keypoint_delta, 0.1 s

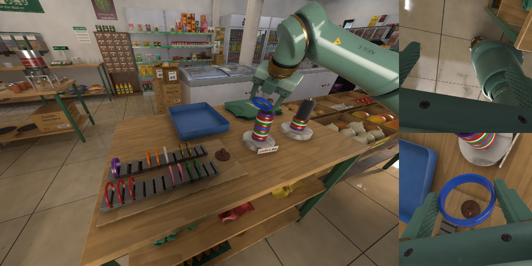R 218 166 437, 6 88 46, 76 26 -60, 70. L -456 190 63, 1 100 -1, 94 0 34, 110. Base. Head -20 34. Camera 419, 0 56 83, 100 0 0

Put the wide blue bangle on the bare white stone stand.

R547497510516494506509485526 L500500500 B500500500
